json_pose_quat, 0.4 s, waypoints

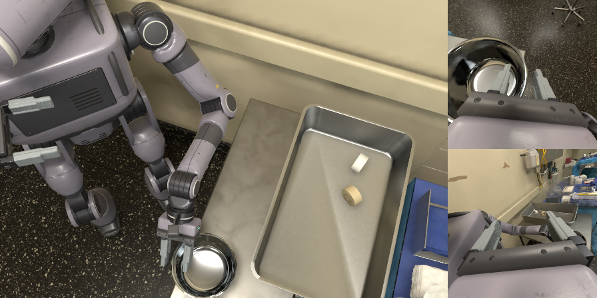R 274 -17 444, 15 98 -11, 98 -16 -6, 94. L 518 94 61, 62 -42 -67, -64 -76 -12, 47. Camera 749 127 1136, -39 17 -90, 41 91 -1
{"right": {"position": [0.274, -0.017, 0.444], "rotation": [0.449, -0.582, -0.466, -0.492], "gripper": 0.094}, "left": {"position": [0.518, 0.094, 0.061], "rotation": [0.089, 0.850, -0.333, 0.399], "gripper": 0.047}}

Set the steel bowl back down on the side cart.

{"left": {"position": [0.505, 0.105, 0.098], "rotation": [0.089, 0.849, -0.333, 0.400]}}
